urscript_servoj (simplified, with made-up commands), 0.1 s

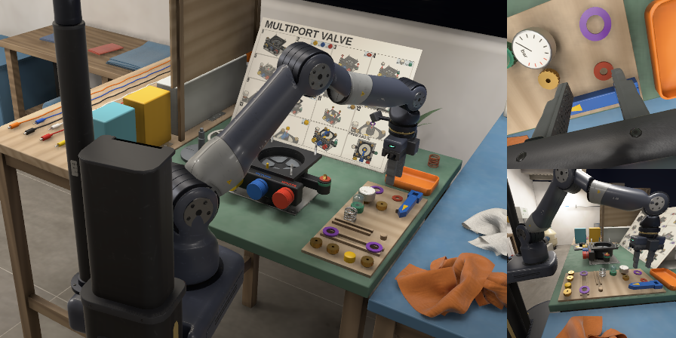R joints 38 55 49 0 76 -114, 530 -373 77, -1 0 -100, 97 -24 -1, 44. Torso joints 479. Base. Camera -966 -470 870, 84 27 -48, 32 -95 4
servoj([0.6694, 0.9677, 0.8585, -0.0046, 1.3221, -1.9924])
rq_move(152)
set_torso([0.479])
set_base([0.000, 0.000, 0.0000])

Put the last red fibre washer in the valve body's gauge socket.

servoj([0.6805, 1.0216, 0.7712, -0.0068, 1.3497, -2.0025])
